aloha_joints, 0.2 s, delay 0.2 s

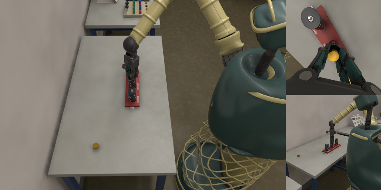R joints 144 32 24 117 -55 -50 -2, 652 -234 127, 1 0 -100, 74 -68 0, 29. Torso joints 613. Base. Camera 509 769 1153, 5 -64 -77, -100 -8 1
[2.521, 0.556, 0.413, 2.046, -0.952, -0.876, -0.040, 0.26, 0.613, 0.000, 0.000, 0.000]

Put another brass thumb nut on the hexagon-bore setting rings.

[2.580, 0.382, 0.263, 2.044, -0.718, -0.738, 0.694, 0.17, 0.612, 0.000, 0.000, 0.000]
